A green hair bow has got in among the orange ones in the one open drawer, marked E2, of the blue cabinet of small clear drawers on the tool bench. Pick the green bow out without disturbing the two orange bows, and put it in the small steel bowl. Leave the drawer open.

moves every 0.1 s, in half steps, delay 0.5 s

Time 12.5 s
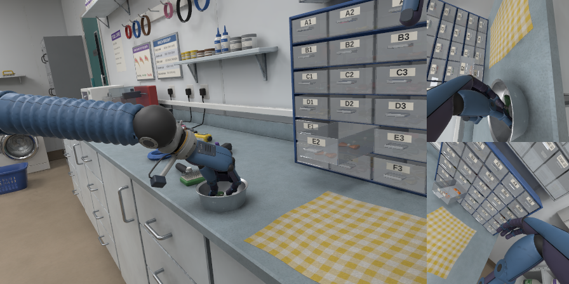C514 R558492328500600500584500554116t515473639i523611642m506611642r489611637e567484202 L497572417509587549400505508016t516483644i515441642m506464570r491466562e349506407

Lt499499500i500501500
Lt500501500i500499500m500500501
Lm500499500
Lt500501500i500499500m500500499
Li500499500m500501500
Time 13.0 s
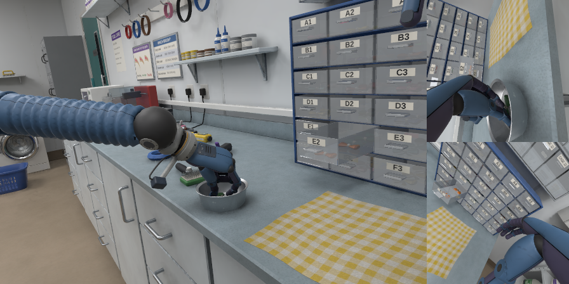C514 R559493328500600500584500554116t515473639i523611642m506611642r489611637e567484202 L497572417509587549400505508016t516483644i515441642m506464570r491466562e349506407

Lt499503500i500497500m500501500
Lt499503500i500493500m500500503r500501504
Lt499502500r500502506
Lt499500500m501503506r500502506
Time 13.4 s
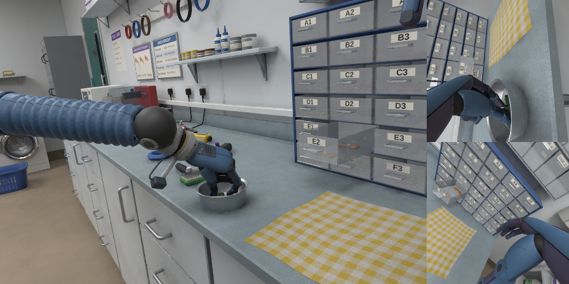C514 R559493328500600500584500554116t515473639i523611642m506611642r489611637e567484202 L498572417509587549400505508018t516485644i515439643m506463570r491466562e349506407

L500494496t499498500m501503506r500501504
L500486496m500501506
L500474496m500500506r500500502
L498454498m500501504
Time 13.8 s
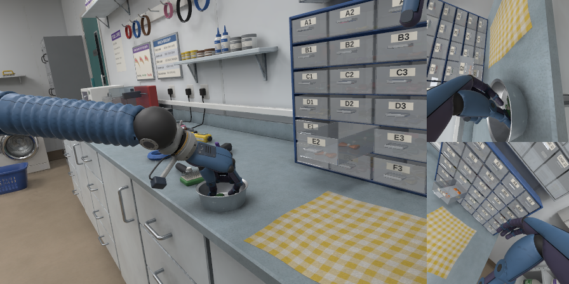C514 R559493328500600500584500554116t515473639i523611642m506611642r489611637e567484202 L497572417509587549400505508024t516487644i515433643m506464572r491467566e349506407

L496436498m500500503
L492416499
L486404497t498501500i500498500
L480400498t498504499i500495499e481488491
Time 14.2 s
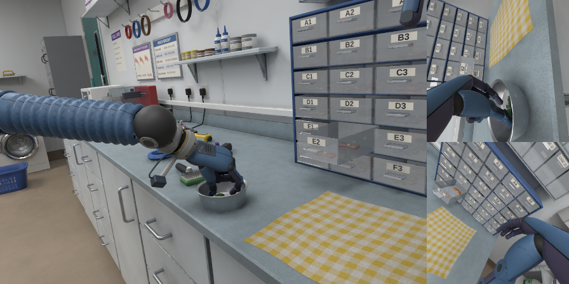C514 R559493328500600500584500554116t515473639i523611642m506611642r489611637e567484202 L498570417509587549400505508023t517487644i515432643m506465577r491468570e349506407

L474402498t498508499i500491499e477494492
L468412500t499510499i500490500e477498492
L468422500t499512498i500489500e479500494
L474442500t499511498i500490500m500501502
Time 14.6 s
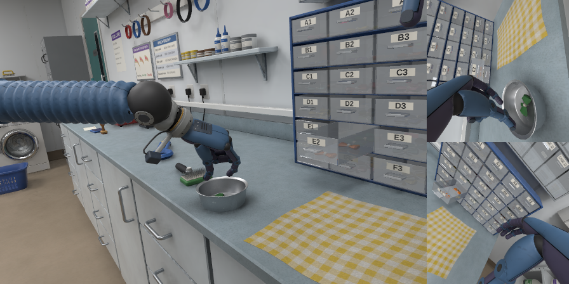C514 R559493328500600500584500554116t515473639i523611642m506611642r489611637e567484202 L495552417509587549400505508024t516487644i515431643m506465578r491468571e346502405

L484462497t499511498i500489500
L492480497t500511500i500489500
Lt500510500i500489500
Lt501507501i500490500
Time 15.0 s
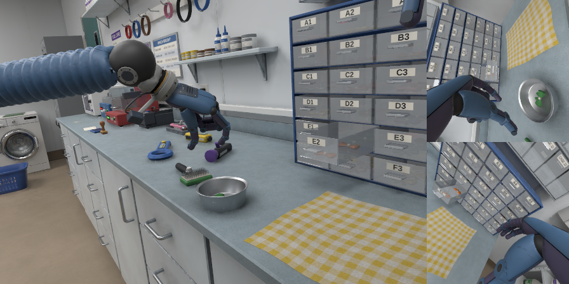C514 R558493328500600500584500554116t515473639i523611642m506611642r489611637e567484202 L490537417509587549401505508039t515497643i515420642m506465579r491468571e340502403

Lt500513498i500490500
Lt500512497i500490500
Lt500512496i500490500
hold
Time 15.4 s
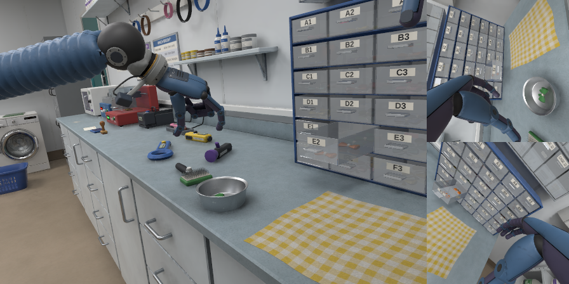C514 R559493328500600500584500554116t515473639i523611642m506611642r489611637e567484202 L488532418509587549400505508059t515510643i515406642m506466581r491468571e339501402

hold
hold
hold
hold
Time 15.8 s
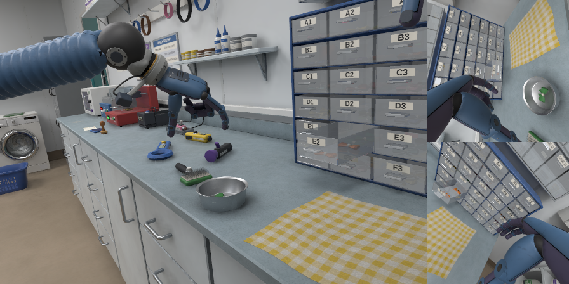C514 R558493328500600500584500554116t515473639i523611642m506611642r489611637e567484202 L488532418509587549400505508082t515525639i515390642m506466581r491468571e339501402

hold
hold
hold
hold
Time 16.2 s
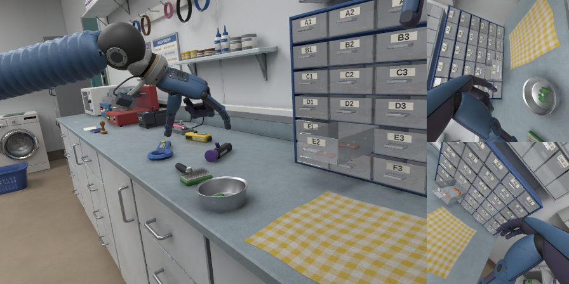C514 R558493328500600500584500554116t515473639i523611642m506611642r489611637e567484202 L488532418508587549400505508085t515527639i515389642m506466581r491468571e339501402

hold
hold
hold
hold
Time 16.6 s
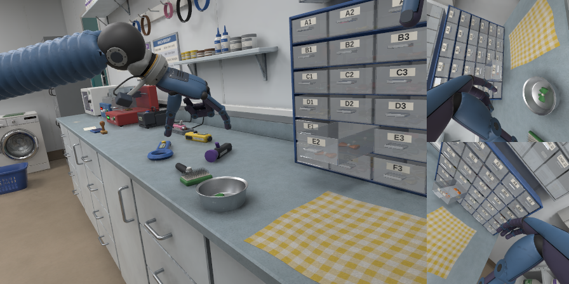C514 R558493328500600500584500554116t515473639i523611642m506611642r489611637e567484202 L488532418508587549400505508085t515527639i515389642m506466581r491468571e339501402

done
